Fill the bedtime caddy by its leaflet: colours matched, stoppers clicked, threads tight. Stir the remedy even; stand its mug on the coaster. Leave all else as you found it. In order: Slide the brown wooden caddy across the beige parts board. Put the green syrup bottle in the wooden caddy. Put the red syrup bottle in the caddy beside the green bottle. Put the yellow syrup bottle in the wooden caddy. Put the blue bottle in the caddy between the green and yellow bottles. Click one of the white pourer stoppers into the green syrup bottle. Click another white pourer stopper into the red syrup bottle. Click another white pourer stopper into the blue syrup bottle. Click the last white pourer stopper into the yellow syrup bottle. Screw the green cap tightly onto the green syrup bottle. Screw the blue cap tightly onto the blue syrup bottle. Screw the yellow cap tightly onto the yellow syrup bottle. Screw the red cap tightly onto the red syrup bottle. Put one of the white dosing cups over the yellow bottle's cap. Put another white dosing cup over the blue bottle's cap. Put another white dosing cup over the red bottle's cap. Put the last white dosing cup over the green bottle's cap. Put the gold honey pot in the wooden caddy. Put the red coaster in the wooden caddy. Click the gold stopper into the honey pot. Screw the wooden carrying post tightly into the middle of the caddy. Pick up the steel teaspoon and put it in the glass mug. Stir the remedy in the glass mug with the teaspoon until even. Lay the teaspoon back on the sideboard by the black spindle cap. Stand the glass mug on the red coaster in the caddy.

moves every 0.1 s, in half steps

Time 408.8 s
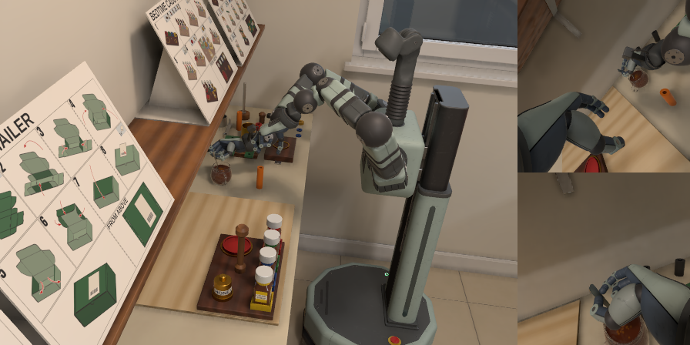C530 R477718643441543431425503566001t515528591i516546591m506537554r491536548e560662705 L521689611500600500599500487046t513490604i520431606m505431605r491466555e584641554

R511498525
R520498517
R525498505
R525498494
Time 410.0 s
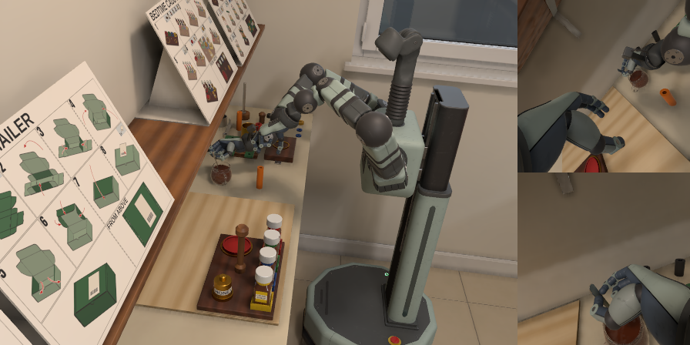C530 R476718643441543431425503566001t515528591i516546591m506537554r491536548e560662705 L520689611500600500599500487046t513490604i520431606m505431605r491466555e584641554

R512498523
R520498517
R525498505
R525498494
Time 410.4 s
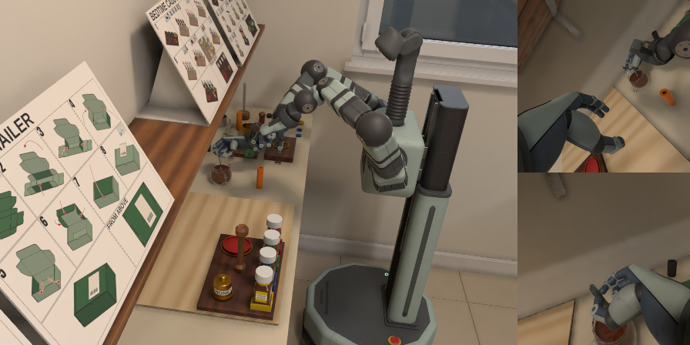C530 R480718646441543431425503566001t515528591i516546591m506537554r491536548e561660708 L521689611500600500599500487046t513490604i520431606m505431605r491466555e584641554

R516498484
R507498476
R494498478
R485500486
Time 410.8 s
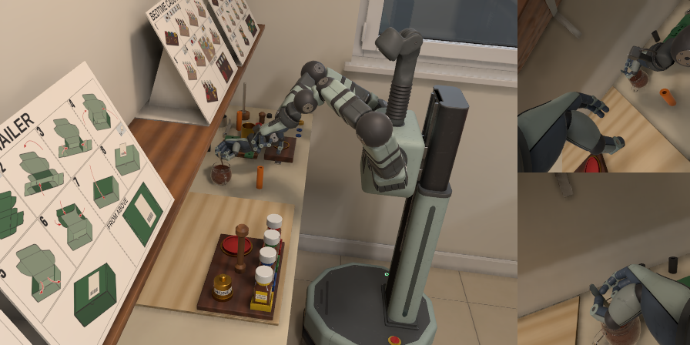C530 R480718641441543431425503566001t515528591i516546592m506537554r491536548e560661704 L521689611500600500599500487046t513490604i520431606m505431605r491466555e584641554

R480498498
R479498511
R488498521
R496498526
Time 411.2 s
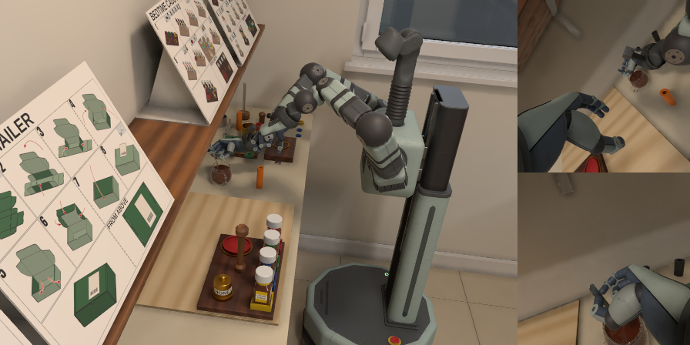C530 R477718643441543431425503566001t515528591i516546592m506537554r491536548e560662705 L521689611500600500599500487046t513490604i520431606m505431605r491466555e584641554

R510498522
R520498517
R526498506
R525498494
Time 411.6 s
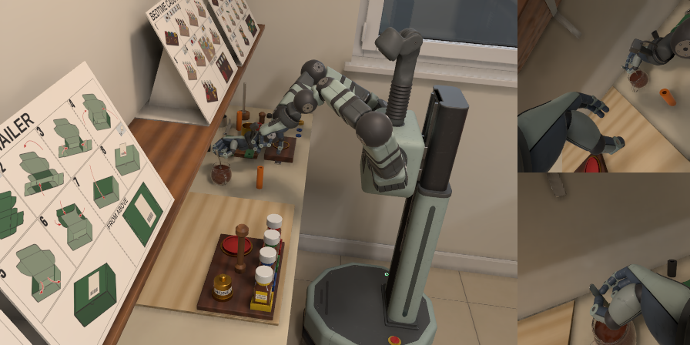C530 R480718646441543431425503566001t515528591i516546592m506537554r491536548e561660708 L521689611500600500599500487046t513490604i520431606m505431605r491466555e584641554

R516498484
R507498476
R494500478
R486500485
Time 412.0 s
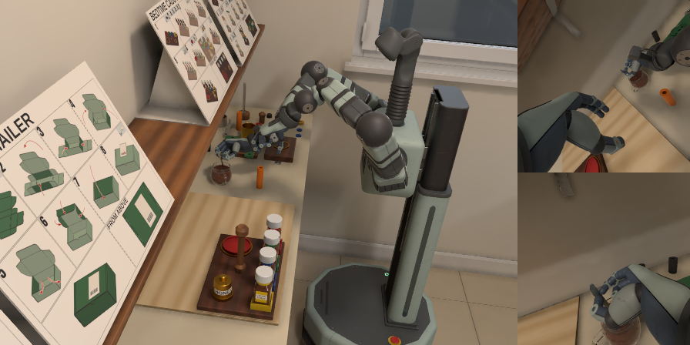C530 R481718642441543431425503566001t515528591i516546592m506537554r491536548e561660705 L521689611500600500599500487046t513490604i520431606m505431605r491466555e584641554

R480498498
R479496511
R486498520
R496498526
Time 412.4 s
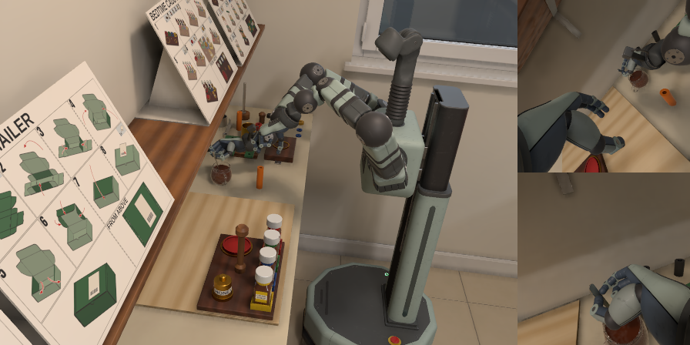C530 R476718643441543431425503566001t515528591i516546592m506537554r491536548e560661705 L521689611500600500599500487046t513490604i520431606m505431605r491466555e584641554

R511498525
R520498517
R525498505
R525498497
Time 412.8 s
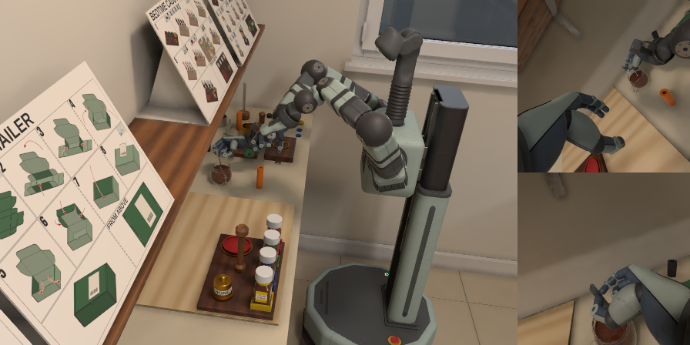C530 R480718646441543431425503566001t515528591i516546592m506537554r491536548e561660708 L521689611500600500599500487046t513490604i520431606m505431605r491466555e584641554

R516498496
hold
hold
hold
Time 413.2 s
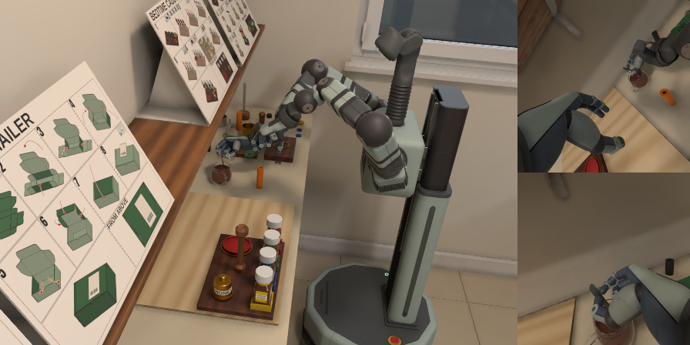C530 R481718645441543431425503566001t515528591i516546592m506537554r491536548e561659708 L521689611500600500599500487046t513490604i520431606m505431605r491466555e584641554

R504500489
R503500479
R494498478
R484498484
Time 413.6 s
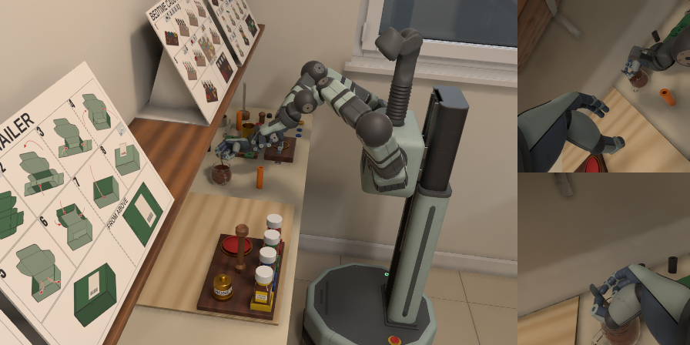C530 R481718642441543431425503566001t515528591i516546592m506537554r491536548e561660705 L521689611500600500599500487046t513490604i520431606m505431605r491466555e584641554

R479498497
R479498511
R488498521
R496498526
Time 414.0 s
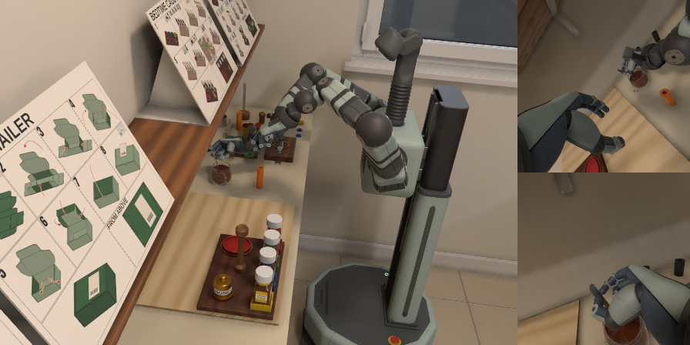C530 R477718643441543431425503566001t515528591i516546592m506537554r491536548e560661704 L521689611500600500599500487046t513490604i520431606m505431605r491466555e584641554

R509498524
R522498518
R526498506
R525496494
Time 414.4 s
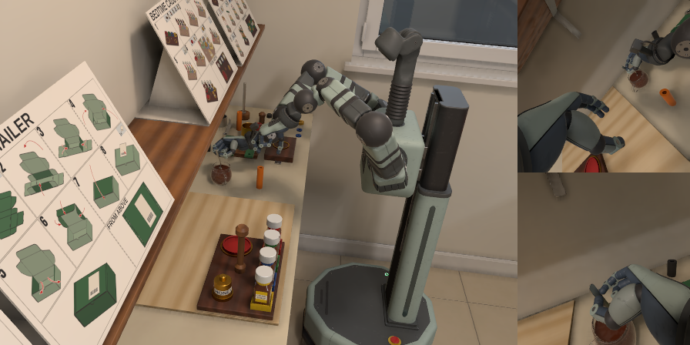C530 R480718646441543431425503566001t515528591i516546592m506537554r491536548e561660708 L521689611500600500599500487046t513490604i520431606m505431605r491466555e584641554

R517498482t500505497i500498499
R507500476
R494500478
R483498485
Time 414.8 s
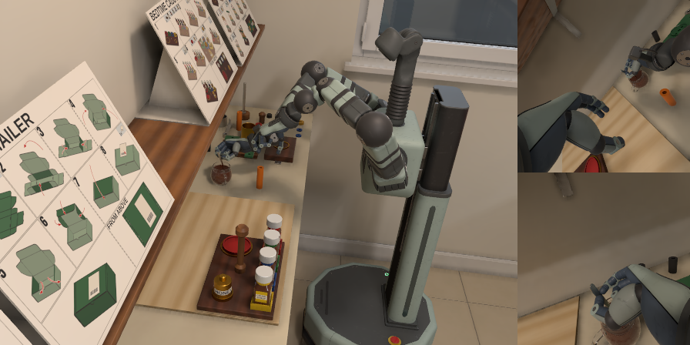C530 R481718642441543431425503566000t515529590i516547592m506537554r491536548e561660704 L521689611500600500599500487046t513490604i520431606m505431605r491466555e584641554

R479498497
R479498511
R488498521
R498498527
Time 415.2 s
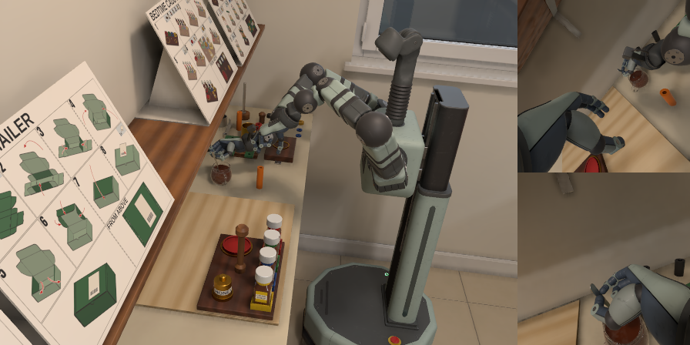C530 R476718643441543431425503566000t515529590i515547592m506537554r491536548e560661706 L521689611500600500599500487046t513490604i520431606m505431605r491466555e584641554

R511498525
R520498517
R525498505
R525498494
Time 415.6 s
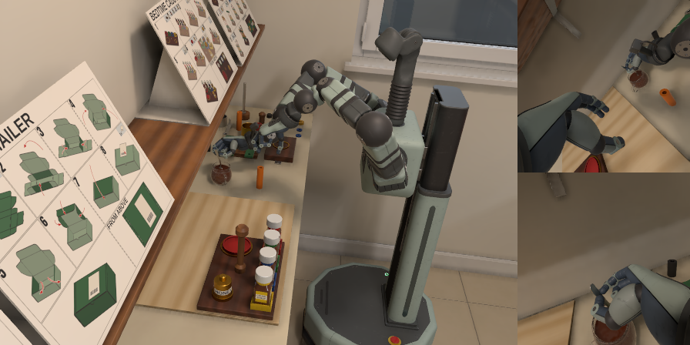C530 R480718646441543431425503566000t515529590i515547592m506537554r491536548e561660708 L521689611500600500599500487046t513490604i520431606m505431605r491466555e584641554

R517498482
R508498475
R494498478
R485500486
